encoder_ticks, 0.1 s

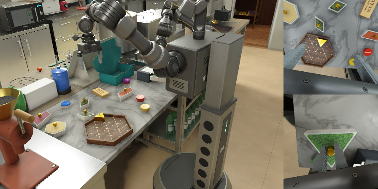R joints 116 1 -98 131 -68 14 -77, 327 -30 127, 0 0 -100, 88 48 0, 17. L joints -15 139 24 109 -73 44 133, 420 441 313, 0 0 -100, 0 -100 0, 110. Torso joints 664. Base. Camera -584 1164 789, 59 -65 -48, -75 -66 -2
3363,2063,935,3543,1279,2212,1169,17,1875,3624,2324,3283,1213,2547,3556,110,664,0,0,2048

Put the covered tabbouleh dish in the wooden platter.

3365,2061,936,3544,1279,2213,1171,0,1878,3622,2323,3284,1213,2547,3556,110,664,-1,0,2056
